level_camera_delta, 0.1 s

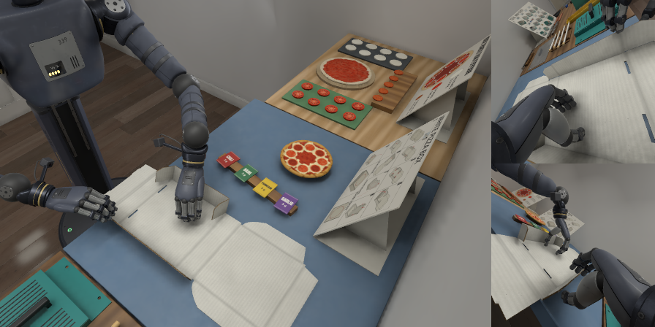R -363 763 539, 57 82 -4, 82 -57 -7, 46, tips 15 16 124, 21 78 126, 4 78 125, -12 78 122, -28 80 109. L -147 801 587, 1 100 0, 15 0 99, 47, tips 15 -16 124, 21 -78 125, 4 -78 125, -12 -78 122, -28 -80 109. Base. Camera 821, 2 72 69, 100 -3 0

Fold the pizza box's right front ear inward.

R512503514500500500499t500500500i500500500m500501500r500500500l500500500 L501511499500500500500t500500500i500500501m500500500r500500500l500501500 B500500500
